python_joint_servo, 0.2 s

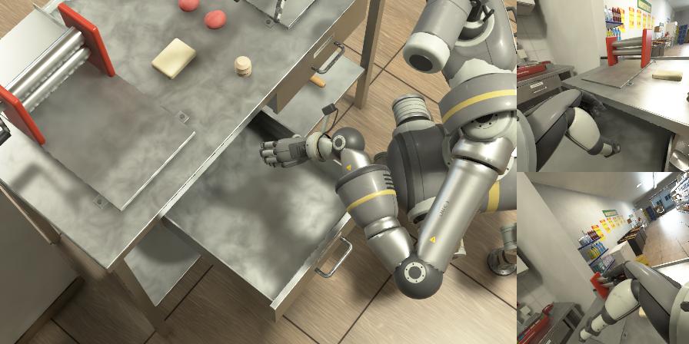R joints 85 39 -33 141 23 -88 126, 613 -90 487, 64 74 -21, 77 -63 12, 81, tips 13 -10 103, 18 89 104, 3 90 105, -11 90 102, -24 88 86. L joints 83 56 -74 137 20 -66 109, 593 83 199, 26 -52 -81, -96 -23 -16, 53, tips 12 -7 105, 18 -72 106, 3 -72 105, -11 -72 102, -23 -74 92. Torso joints 164. Camera 656 847 1704, -1 -42 -91, -99 10 -4
right.servo_j([1.480, 0.683, -0.571, 2.467, 0.405, -1.545, 2.200])
right.gripper.move(0.081)
right.move_thumb(0.013, -0.010, 0.103)
right.move_index(0.018, 0.089, 0.104)
right.move_middle(0.003, 0.090, 0.105)
right.move_ring(-0.011, 0.090, 0.102)
right.move_little(-0.024, 0.088, 0.086)
left.servo_j([1.449, 0.982, -1.293, 2.384, 0.345, -1.158, 1.903])
left.gripper.move(0.053)
left.move_thumb(0.012, -0.007, 0.105)
left.move_index(0.018, -0.072, 0.106)
left.move_middle(0.003, -0.072, 0.105)
left.move_ring(-0.011, -0.072, 0.102)
left.move_little(-0.023, -0.074, 0.092)
torso.move(0.164)

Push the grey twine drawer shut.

right.servo_j([1.485, 0.682, -0.570, 2.469, 0.407, -1.549, 2.200])
left.servo_j([1.398, 1.169, -1.279, 2.444, 0.324, -1.057, 1.918])
left.gripper.move(0.052)
left.move_index(0.018, -0.073, 0.105)
left.move_little(-0.023, -0.073, 0.092)
